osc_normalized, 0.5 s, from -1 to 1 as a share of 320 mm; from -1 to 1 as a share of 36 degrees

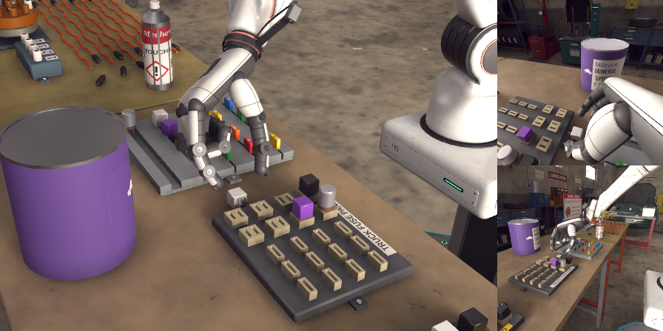R 614 41 40, -1 57 -82, 100 2 1, 37, tips 22 24 177, 22 103 178, 9 61 106, -14 57 94, -30 56 85. Base. Camera 1001 733 532, -43 -74 -52, -87 50 2

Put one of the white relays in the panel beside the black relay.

[0.000, 0.000, -0.019, 0.000, 0.000, 0.000, 0.68, 0.000, 0.020, -0.001, 0.001, -0.022, -0.001, 0.000, 0.003, -0.002, 0.000, 0.000, 0.000, 0.000, 0.000, -0.003, 0.000, 0.000, 0.000]
